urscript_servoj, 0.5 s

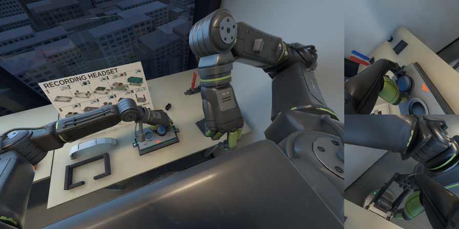R joints 80 48 -59 137 143 -107 -78, 181 -188 313, -1 1 -100, -100 0 1, 62, tips 15 8 124, 23 85 125, 6 85 125, -10 40 66, -21 39 60. L joints 64 23 -90 106 70 -51 -10, 346 -66 74, 0 1 -100, 2 100 1, 43, tips 15 -15 124, 24 -73 125, 6 -72 125, -10 -40 59, -21 -39 54. Torso joints 449. Base. Head -20 58. Camera 88 -25 623, 50 -18 -85, -34 -94 0
servoj([1.3968, 0.8418, -1.0239, 2.3880, 2.4933, -1.8641, -1.3540]) # right
rq_move(91) # right
set_thumb([0.015, 0.008, 0.124]) # right
set_index([0.023, 0.085, 0.125]) # right
set_middle([0.006, 0.085, 0.125]) # right
set_ring([-0.010, 0.040, 0.066]) # right
set_little([-0.021, 0.039, 0.060]) # right
servoj([1.1182, 0.4011, -1.5701, 1.8460, 1.2197, -0.8893, -0.1716]) # left
rq_move(141) # left
set_thumb([0.015, -0.015, 0.124]) # left
set_index([0.024, -0.073, 0.125]) # left
set_middle([0.006, -0.072, 0.125]) # left
set_ring([-0.010, -0.040, 0.059]) # left
set_little([-0.021, -0.039, 0.054]) # left
set_torso([0.449])
set_base([0.000, 0.000, 0.0000])
set_head([-0.3471, 1.0105])

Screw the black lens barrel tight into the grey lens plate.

set_index([0.023, 0.084, 0.125]) # right
set_little([-0.021, 0.039, 0.059]) # right
servoj([1.1800, 0.1700, -1.5517, 1.4291, 1.8179, -1.3083, -1.3728]) # left
rq_move(180) # left
set_thumb([0.015, -0.029, 0.122]) # left
set_index([0.023, -0.065, 0.124]) # left
set_middle([0.006, -0.065, 0.123]) # left
set_ring([-0.010, -0.042, 0.056]) # left
set_little([-0.021, -0.041, 0.051]) # left
set_base([0.000, 0.000, 0.0001])
